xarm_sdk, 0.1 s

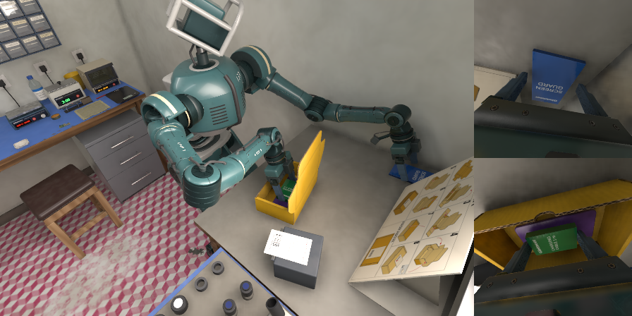R 378 -35 43, 30 4 -95, -16 99 -1, 89. L 672 293 25, 41 -1 -91, 2 100 0, 97. Base. Camera 712 -563 729, -55 52 -65, 75 65 -12
right.set_servo_cartesian([377.6, -35.0, 42.5, -179.5, 17.6, -170.7])
right.set_gripper_position(685)
left.set_servo_cartesian([671.8, 293.4, 24.9, 180.0, 24.1, 179.0])
left.set_gripper_position(747)
base.move(0.0, 0.0, 0.0)

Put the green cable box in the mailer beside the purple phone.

right.set_servo_cartesian([377.6, -35.0, 32.5, -179.5, 17.7, -170.8])
right.set_gripper_position(671)
left.set_servo_cartesian([675.4, 293.2, 15.9, 180.0, 24.3, 179.0])
base.move(-0.1, 0.0, 0.0)
